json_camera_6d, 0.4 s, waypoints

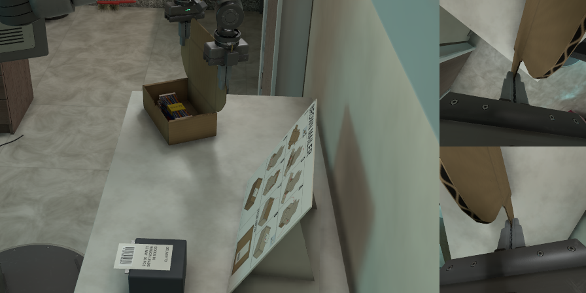R 11 -168 1785, -6 83 56, 92 -17 35, 2. L -108 -321 2014, -4 86 51, -90 19 -38, 2. Base. Camera 1010, 3 -84 -54
{"right": {"position": [0.011, -0.168, 1.785], "rotation": [-0.382, -0.537, 0.752, 0.922, -0.166, 0.349], "gripper": 0.002}, "left": {"position": [-0.108, -0.321, 2.014], "rotation": [0.424, 0.471, -0.773, -0.905, 0.187, -0.383], "gripper": 0.002}, "base": [0.000, 0.000, 0.000]}

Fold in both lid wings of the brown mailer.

{"right": {"position": [0.008, -0.167, 1.785], "rotation": [-0.325, -0.547, 0.771, 0.944, -0.133, 0.303], "gripper": 0.000}, "left": {"position": [-0.110, -0.320, 2.014], "rotation": [0.479, 0.457, -0.750, -0.877, 0.215, -0.429], "gripper": 0.000}, "base": [0.000, 0.000, 0.000]}
